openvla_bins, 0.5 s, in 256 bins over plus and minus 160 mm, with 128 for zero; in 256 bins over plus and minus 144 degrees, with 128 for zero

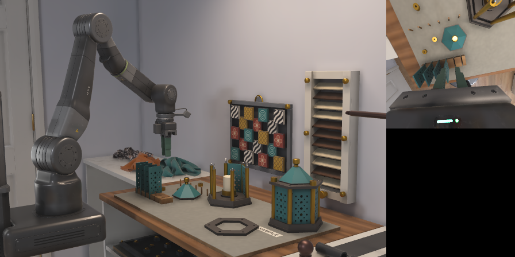R -103 93 1821, 2 99 12, 42 10 -90, 22. Base. Camera 1325, -1 -99 -12

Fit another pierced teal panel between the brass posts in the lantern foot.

96 146 132 128 122 127 52 128 128 128
